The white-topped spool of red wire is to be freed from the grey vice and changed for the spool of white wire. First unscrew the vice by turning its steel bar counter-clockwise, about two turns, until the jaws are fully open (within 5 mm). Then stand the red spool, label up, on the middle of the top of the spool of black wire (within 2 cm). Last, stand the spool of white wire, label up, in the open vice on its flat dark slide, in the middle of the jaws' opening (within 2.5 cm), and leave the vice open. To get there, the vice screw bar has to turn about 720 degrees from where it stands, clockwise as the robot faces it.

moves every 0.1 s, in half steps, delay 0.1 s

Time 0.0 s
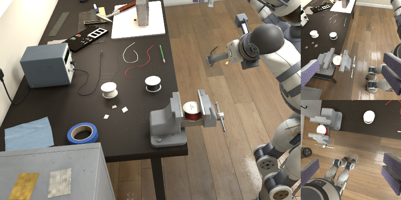C538 R536631550482595475480522596120e577621605 L543628452486563576598497521120e591635374

hold
R500512492502494500500 L500498490
R502532478506482500500 L500494474
R504560460512470500500 L500490454
R507580446516460500500 L503488440
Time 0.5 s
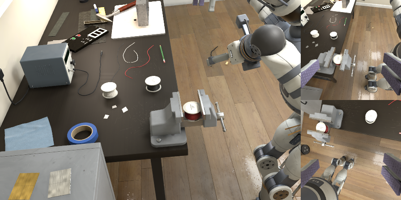C538 R537635547484596476473519594120e576621605 L543627449486563576598497521120e592635374

R511594438518454500500 L503490440
R515600436518452500500 L503492452
R519602438518450502500 L500494470
R521600440518450502500e452516469
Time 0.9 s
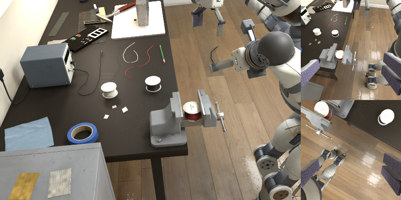C538 R539654535490598485445507583120e570623602 L544625438486562577598497521120e594637373

R525600442516452502500
R529600440514452502500 L500502500
R533598440514450504500
R537594438514448506500
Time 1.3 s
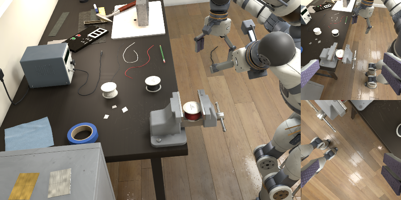C538 R544674524491599494421497561120e560625595 L544625438486563576598497521120e595637373

R539592436514446510500e443516427
R541590432512446510500
R543586428510446512500
R545578428510446514500
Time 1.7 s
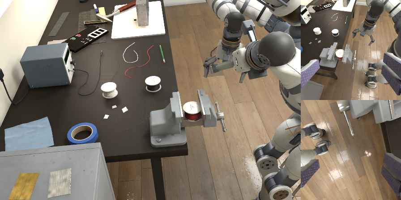C538 R551692511486599500405487528120e549628580 L544625438486563576598497521120e595637373

R543564434506452516500
R535546448504464514500e479510412
R520528466500478508500
R508512484
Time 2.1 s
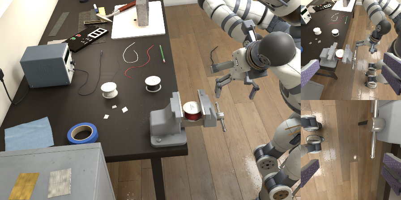C538 R559704499477597501403477499120e543629558 L544625437486563576598497521120e595637373

hold
hold
R500502500
R498514500500500502500
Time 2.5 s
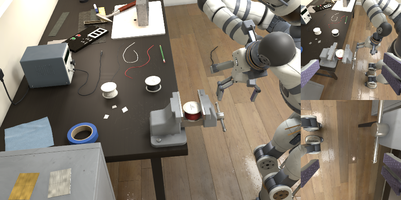C538 R560705498476597499403476497120e542630556 L544625438486563576598497521120e595637373

R494530500
R496542502
R498548504e488532496
R500552510e488538500
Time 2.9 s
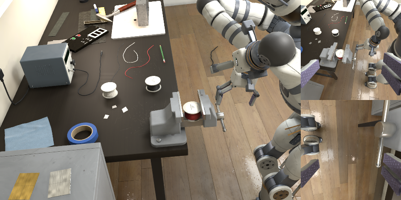C538 R559711498476597499403476497120e541633554 L544625437486563576598497521120e595637373

R500560512
R502578508
R502594494e484566476
R498594470e488574456 L498500500
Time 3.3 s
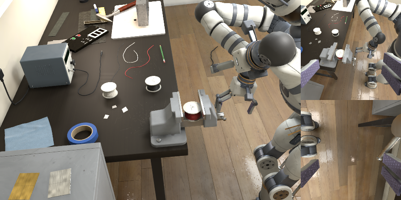C538 R559723500474597499403474497120e539640553 L544625438486563576598497521120e595637373

R497582446e495568440
R497562424e503552426
R499538410e511540420
R501506400e515518422
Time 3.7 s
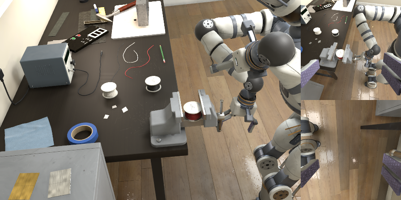C538 R558739486475597500403475498120e538655537 L544625438486563576598497521120e594637373

R505484398e519504426
R505456406e519486436
R503432422e519470450
R503412448e512456472
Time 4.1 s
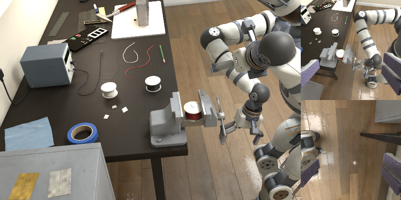C538 R559734470476597499403476498120e541655527 L544625438486563576598497521120e595637373

R500402472e508448490
R498398502e500444516
R498402528e496444536
R499416556e491452554
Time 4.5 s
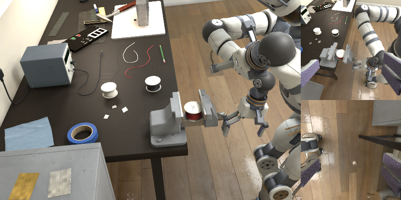C538 R560716466476597498403476497119e543646525 L544625437486563577598497521120e595637373

R501432576
R505458592
R505482600e491482582
R505514606e489502586
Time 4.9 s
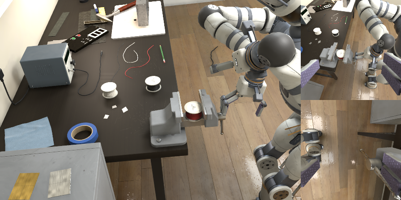C538 R560705480476597497403476495119e541638537 L543625437486563577598497521120e595637373

R501538602e491520578
R499566582e491538562
R499584558e492552540
R500596534e490560514
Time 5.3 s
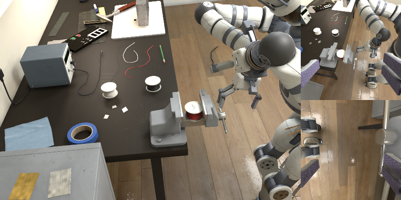C538 R560713497475597498403475495120e539641552 L544625437486563577598497521120e595637373

R502602510e492568490
R498600476e494570464
R495586448e499562446
R497566426e503550430
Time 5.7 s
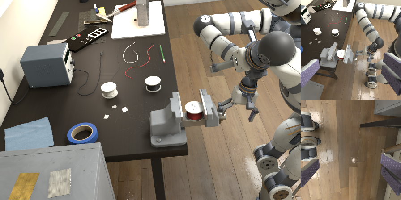C538 R560732496474597499403474497119e537654551 L544625438486563576598497521120e595637373

R497544412e509538422
R501510400e515520418
R503486396e519504420
R505458404e519486428
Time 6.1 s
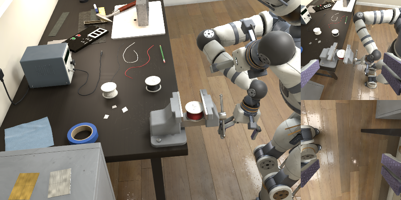C538 R560739480475597499403475498119e539662536 L544625438486563576598497521120e595637373

R503436418e517472440
R503414442e510458462
R500404468e506450482
R498398496e500444506
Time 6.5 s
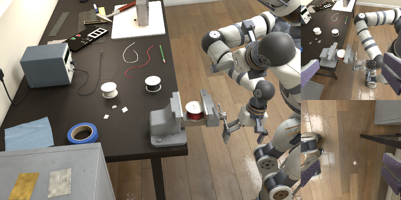C538 R561727466476597499403476498118e542658525 L544625437486563576598497521120e594637373

R498398522e494444526
R501412552e490450546
R503430572e487460560
R505456590e485472576
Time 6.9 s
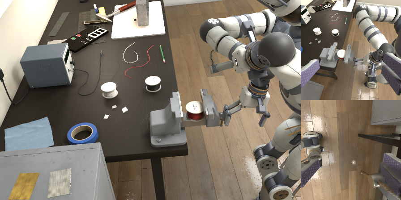C538 R561709472476597498403476497119e541648529 L544625437486563577598497521120e595637373

R505480600e487488582
R503510606e489504584
R501530600e493512580
R499540572e495522560
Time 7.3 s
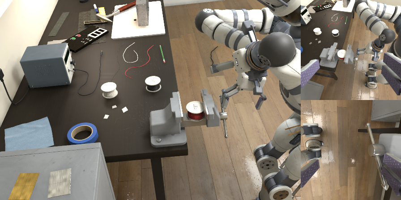C538 R562706490475597498403475495120e538645545 L544625437486563577598497521120e595637373

R500534544
R500520522
hold
hold
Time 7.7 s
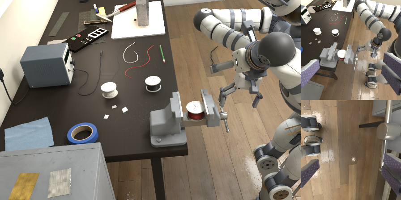C538 R562712498475597499403475496120e538648553 L544625438486563576598497521120e595637373

hold
R498486500500522492500
R494470502498542484500
R488458502498554480500e502490522
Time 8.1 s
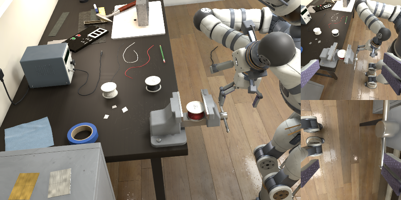C538 R562710498478598501402478505120e538648554 L544625438486563576598497521120e595637373

R482456502498556482475e502490522
R474452500498558486500e504484516
R466446496496560490500e506476514
R456440490496560496500e506470510
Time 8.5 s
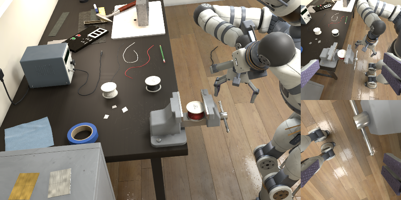C538 R558701498491599505410490543120e538645558 L544625437486563576598497521120e595637373

R446438485494558500500e508464506
R432436479492558506500e508464502
R420436473488556514500e508466494
R410442467486552522500
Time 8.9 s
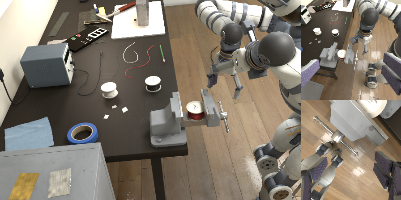C538 R546689495493600503434493575095e540639559 L544625438486563576598497521120e595637373

R406452459482550526500
R406470455480548530500
R413488453478546530500e500494476
R430506457482538528500e496506474
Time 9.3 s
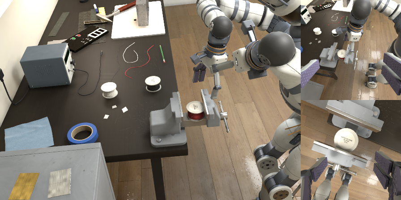C538 R528680487477597497465495594095e541633556 L544625438486563576598497521120e595637373

R452516465486528520500
R476514480492516514500
hold
hold
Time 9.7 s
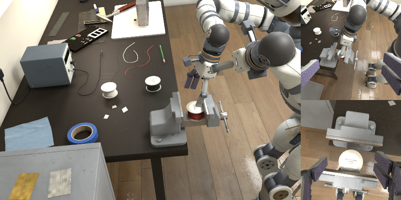C538 R520682481465594494483500599095e541634552 L544625437486563576598497521120e594637373

R500500500
hold
R498512500500500498500
R496532500500500496500
R496552500500500494500
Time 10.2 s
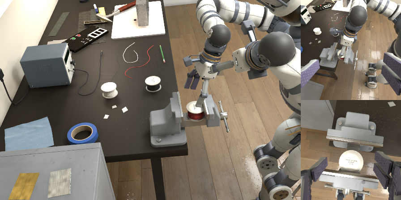C538 R520683481465593494483500598095e541634552 L544625438486563576598497521120e594637373

R498562500e492532500
R498560502e492534502
R500556500e494530502
R500542502e494526500
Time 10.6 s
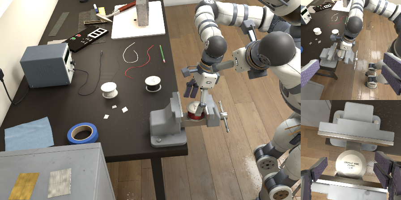C538 R519694481467594494483500598095e539640552 L544625438486563576598497521120e595637373

R500518498
hold
hold
R500500500500500500460
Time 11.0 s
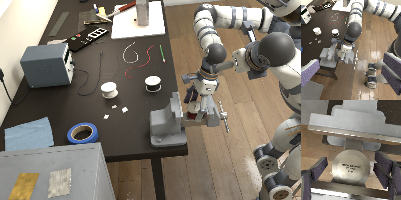C538 R519699481467594494483500598095e538643552 L544625437486563576598497521120e594637373

R500500500500500500460
R500500502500500500460
hold
R500500500
R500500498500500500460
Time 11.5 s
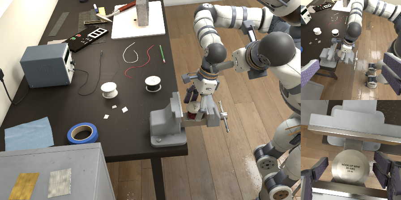C538 R519699481467594494483500598085e538643552 L544625438486563576598497521120e594637373

R500500500500500500460
R500500500500500500490
R500500500500500500490
R500500500500500500490
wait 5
R494500500
R488500500
R484500500
R480500500
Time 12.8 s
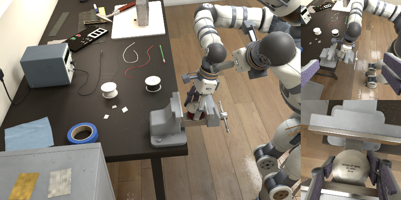C538 R519699481468594494483500598065e538643552 L544625438486563576598497521120e594637373

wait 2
R478500500500502502500
R476500500
R474500500
R472500500
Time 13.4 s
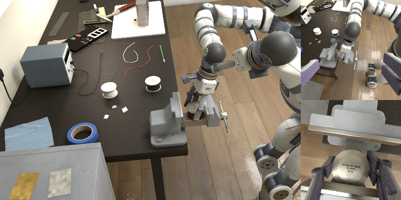C538 R519699481468595494482500598065e538643552 L544625438485563576598497521120e594637373

hold
hold
hold
hold
R474500500
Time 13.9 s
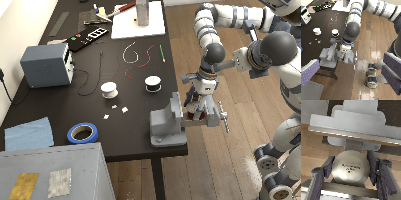C538 R519699481468595494482500598065e538643552 L544625438485563576598497521120e594637373

hold
hold
hold
hold
hold
hold
R474500500
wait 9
R474500500
hold
R472500500
hold
hold
hold
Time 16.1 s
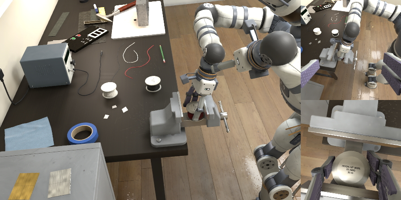C538 R518699481468595494482500598066e538643552 L544625438485563576598497521120e594637373

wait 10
R474500500
hold
R474500500500504504500
hold
hold
R474498500500502504500
hold
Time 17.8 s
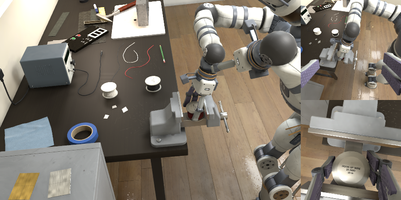C538 R518699481468595494482500598065e538643552 L544625438485563576598497521120e594637373

hold
hold
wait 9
R474500500498502504500
hold
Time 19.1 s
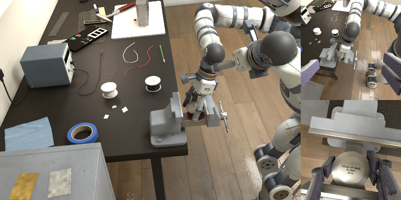C538 R518699481467594494482500598065e538643552 L544625438485563576598497521120e594637373

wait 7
R474500500
R474500500500504504500
hold
hold
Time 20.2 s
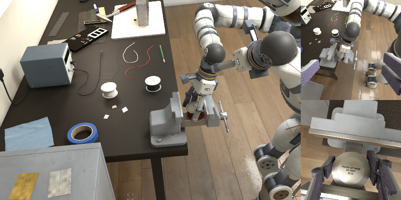C538 R518699481466594494482500598066e538643552 L544625438485563576598497521120e594637373

R474500502
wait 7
R474500502498502504500
hold
hold
hold
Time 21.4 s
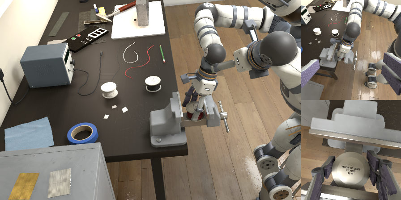C538 R517699481465594494482500598065e538642552 L544625438485563576598497521120e594637373

hold
hold
hold
hold
hold
hold
hold
R476500502498504504500
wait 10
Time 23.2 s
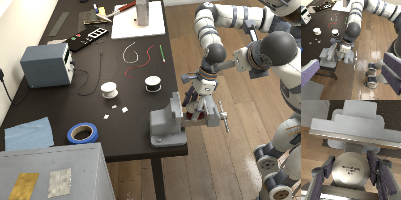C538 R517699481465593494482500598065e538642552 L544625438485563576598497521120e594637373

hold
hold
R476500500
R476500500498502504500
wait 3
R474500500
hold
R472500500
hold
hold
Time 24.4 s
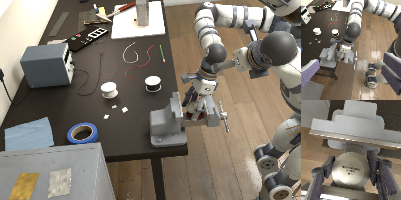C538 R517699481464593493481500598066e538642552 L544625438485563576598497521120e594637373

hold
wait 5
R476500502500504504500
hold
hold
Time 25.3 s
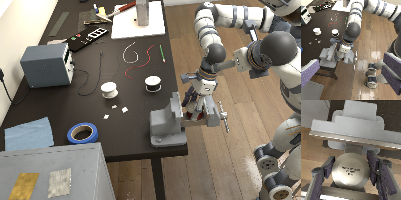C538 R517699481464593493482500598065e538642552 L544625438485563576598497521120e594637373

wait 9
R476500502500502504500
hold
hold
hold
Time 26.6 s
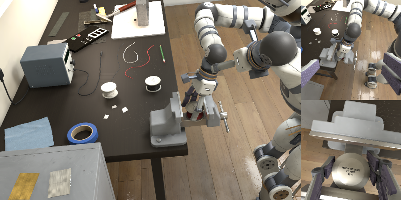C538 R517699481463593493482500598065e539642552 L544625438485563576598497521120e594637373

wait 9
R476500502498502504500
hold
hold
hold
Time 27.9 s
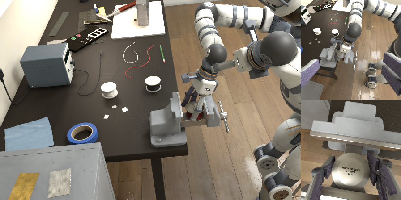C538 R517699481462592493482500598065e539642552 L544625438485563576598497521120e594637373

R488502502e498510502
R498502502500502502514
R500502502500502502510
hold
hold
